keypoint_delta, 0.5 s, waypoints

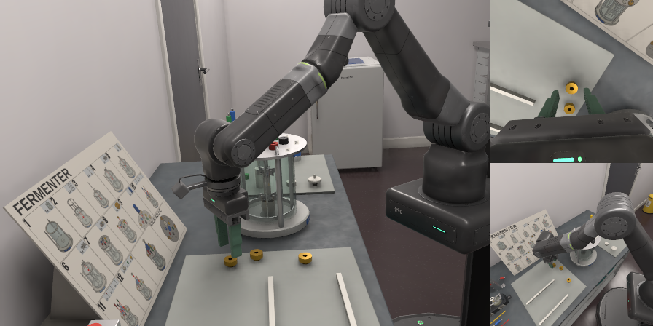R -67 456 820, 0 100 0, -49 0 87, 48. Base. Camera 512, -3 32 95, 100 8 0

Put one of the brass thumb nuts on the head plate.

R500532500 B500500500
